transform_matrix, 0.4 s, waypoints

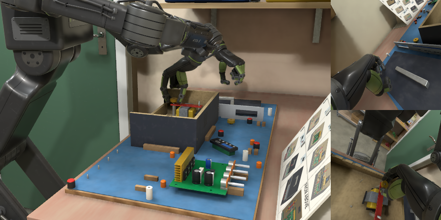R 389 23 90, 0 0 -100, -91 41 0, 21, tips 15 30 124, 24 66 125, 6 65 125, -10 40 66, -21 39 60. L 582 241 86, 13 -12 -98, -75 63 -17, 11, tips 18 -28 106, 18 -66 108, 6 -43 74, -10 -40 66, -22 -39 60. Base. Camera 500 -1087 390, -12 95 -29, 99 12 -1
right matrix: -0.412 -0.911 -0.001 0.389 -0.911 0.412 -0.004 0.023 0.005 -0.001 -1.000 0.090; gripper: 0.021; thumb: 0.015 0.030 0.124; index: 0.024 0.066 0.125; middle: 0.006 0.065 0.125; ring: -0.010 0.040 0.066; little: -0.021 0.039 0.060
left matrix: -0.643 -0.754 0.130 0.582 -0.766 0.633 -0.117 0.241 0.006 -0.175 -0.985 0.086; gripper: 0.011; thumb: 0.018 -0.028 0.106; index: 0.018 -0.066 0.108; middle: 0.006 -0.043 0.074; ring: -0.010 -0.040 0.066; little: -0.022 -0.039 0.060
base: 0.000 0.000 0.000

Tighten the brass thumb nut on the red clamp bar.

right matrix: -0.935 -0.355 0.000 0.389 -0.355 0.935 -0.002 0.022 0.000 -0.001 -1.000 0.090; gripper: 0.018; thumb: 0.015 0.033 0.124; index: 0.024 0.067 0.125; middle: 0.006 0.066 0.125; little: -0.021 0.039 0.059
left matrix: -0.643 -0.754 0.130 0.582 -0.766 0.633 -0.116 0.240 0.005 -0.174 -0.985 0.086; middle: 0.006 -0.043 0.075; little: -0.021 -0.039 0.060
